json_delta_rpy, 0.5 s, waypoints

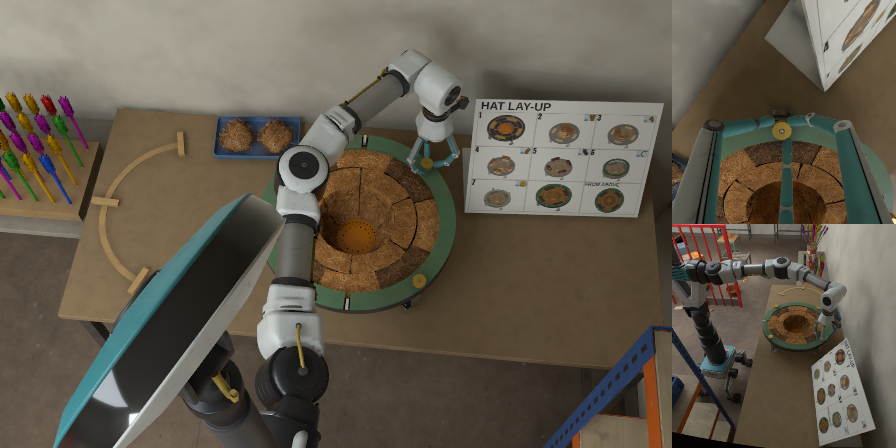R -131 -862 139, 0 0 -100, -30 95 0, 28, tips 0 -23 198, 14 4 197, -17 16 199. Base. Camera -141 179 1748, 11 -46 -88, -98 -18 -2

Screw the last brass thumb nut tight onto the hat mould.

{"arm": {"position": {"x": 1.9, "y": 0.4, "z": -0.5}, "rotation": {"roll": 0.1, "pitch": 0.0, "yaw": 21.6}, "grip": 0.20, "thumb": {"thumb_x": 0.0, "thumb_y": -1.3, "thumb_z": 1.0}, "index": {"index_x": 6.1, "index_y": 6.7, "index_z": 1.4}, "middle": {"middle_x": -3.4, "middle_y": -2.1, "middle_z": 0.5}}, "base": {"forward": 0.0, "left": -0.2, "turn_left": 0.0}}
